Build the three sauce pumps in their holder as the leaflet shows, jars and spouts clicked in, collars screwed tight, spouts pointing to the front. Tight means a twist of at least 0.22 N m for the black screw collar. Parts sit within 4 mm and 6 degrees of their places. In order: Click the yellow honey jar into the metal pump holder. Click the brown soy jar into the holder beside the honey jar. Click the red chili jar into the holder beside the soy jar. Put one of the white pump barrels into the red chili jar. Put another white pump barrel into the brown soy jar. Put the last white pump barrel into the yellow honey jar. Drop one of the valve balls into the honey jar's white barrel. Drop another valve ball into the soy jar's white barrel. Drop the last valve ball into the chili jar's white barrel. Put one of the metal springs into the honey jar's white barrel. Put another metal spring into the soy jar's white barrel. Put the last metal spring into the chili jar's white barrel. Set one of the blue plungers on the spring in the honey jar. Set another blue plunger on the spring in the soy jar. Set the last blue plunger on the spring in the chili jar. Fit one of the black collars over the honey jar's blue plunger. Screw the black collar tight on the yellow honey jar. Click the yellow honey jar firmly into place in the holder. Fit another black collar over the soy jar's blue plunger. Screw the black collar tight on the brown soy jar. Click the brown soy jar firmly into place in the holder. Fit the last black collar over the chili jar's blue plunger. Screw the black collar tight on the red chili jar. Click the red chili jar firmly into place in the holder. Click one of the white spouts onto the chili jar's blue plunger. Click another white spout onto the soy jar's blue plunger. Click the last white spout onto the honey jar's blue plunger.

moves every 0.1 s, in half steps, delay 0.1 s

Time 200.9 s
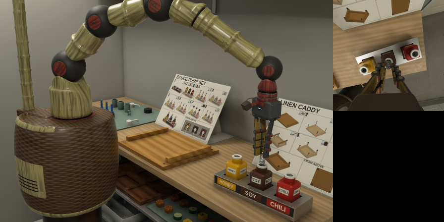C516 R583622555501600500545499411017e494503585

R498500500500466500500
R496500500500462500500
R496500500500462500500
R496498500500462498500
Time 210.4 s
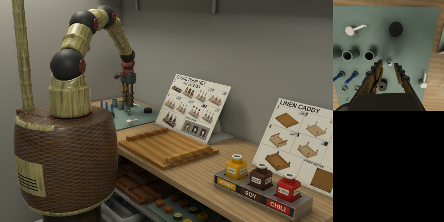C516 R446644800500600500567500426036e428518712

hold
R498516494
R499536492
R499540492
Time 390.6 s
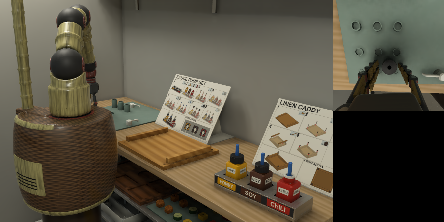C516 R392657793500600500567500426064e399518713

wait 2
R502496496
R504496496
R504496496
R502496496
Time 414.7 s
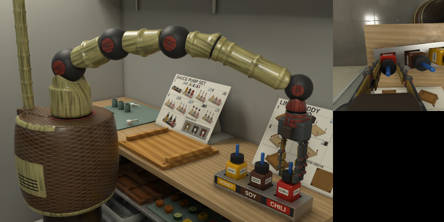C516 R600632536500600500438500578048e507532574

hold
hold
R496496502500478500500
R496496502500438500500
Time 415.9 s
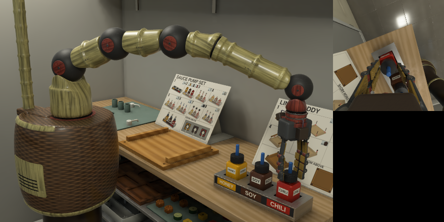C516 R600632536500600500413500450055e507532574

R496496500500398498500
R496494500500398498500
R496494502500398500500
R494498502500398500500
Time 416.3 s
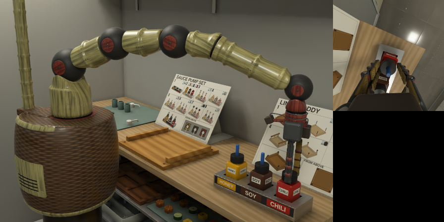C516 R600631536500600500471500404055e507532574

R496498500500398500500
R496494498500398500500
R496496500500398500500
R496496502500398500500
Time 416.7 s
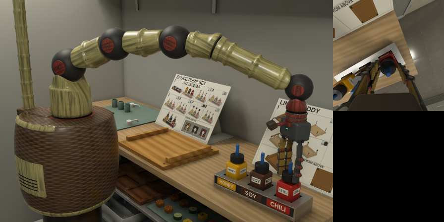C516 R600632535500600500544500410055e507532574

R496496502500398500500
R496494500502398500500
R496494500502398498500
R494496500500398498500
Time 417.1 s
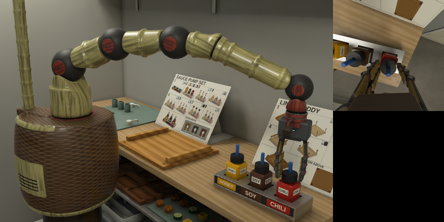C516 R601632536499600500593501464055e507532574

R494496502500398500500
R496496502500398500500
R496498502500398500500
R496496500500398500500
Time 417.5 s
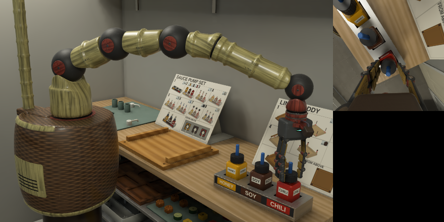C516 R600632536500600500593500538055e507532574

R496494500500420498500
R496496500502460498500
hold
R494496500500500500500
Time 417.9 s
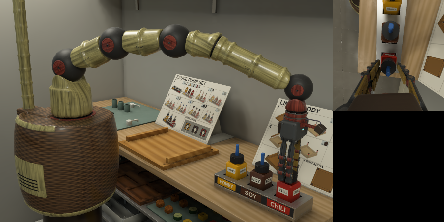C516 R600632536500600500566500575055e507532574

Re504534498
hold
hold
hold
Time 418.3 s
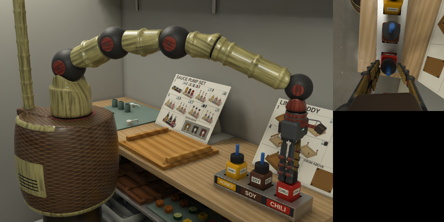C516 R600632536500600500566500575055e506532574

R496498500500500500490
hold
hold
hold
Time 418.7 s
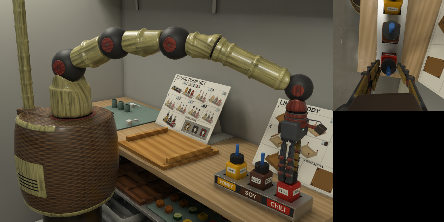C516 R600632536500600500566500575055e506533574

hold
hold
hold
hold
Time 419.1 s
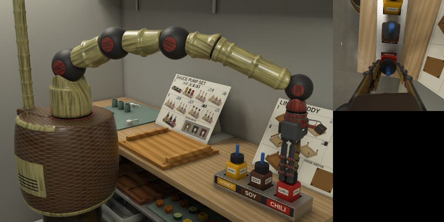C516 R601632536500600500566500575047e506533574

R494496500500522500500
R494496500500562500500
R494496500500592500500
R494496500500602500500
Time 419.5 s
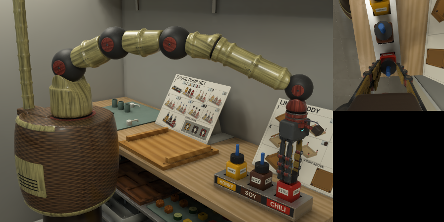C516 R600632536500600500590500545047e506533574

R494496502500604500500
R496496502500602500500
R496496502500602500500
R496496500500602500500
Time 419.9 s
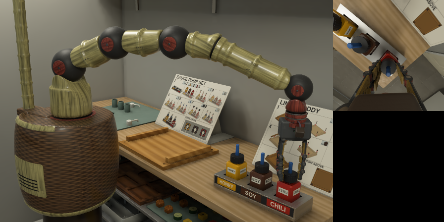C516 R600632536500600500596500471047e506532574

R496496500500602500500
R496496500500602500500
R496496500500602500500
R496496500500602500500
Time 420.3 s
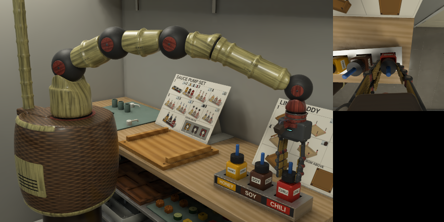C516 R600632536500600500550500414047e506533574

R496496500500604500500
R496496500500604500500
R496496500500602500500
R496496500498602500500
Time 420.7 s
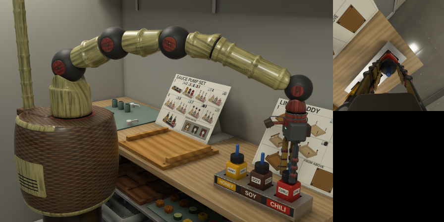C516 R600632536500600500477500403047e506533574

R496496500498602500500
R496496500500602500500
R496496498500602500500
R496496498498602500500
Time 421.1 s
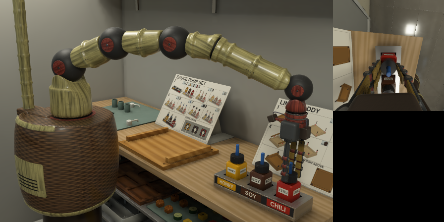C516 R600632536500600501417500444047e507533574

R496496498498602500500
R496496498498602500500
R496496498498602500500
R496496500498602500500
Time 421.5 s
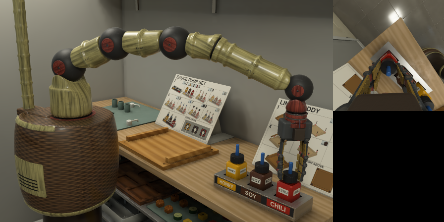C516 R600632535500600500401500516047e507533574

R496498502500602500500
R496498502500602498500
R494498502500580498500
R494498500500540500500
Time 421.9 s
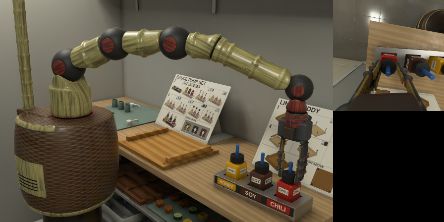C516 R600632536500600500434500575047e507532574

R496498500500512500500
hold
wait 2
R494498500500498500508
hold
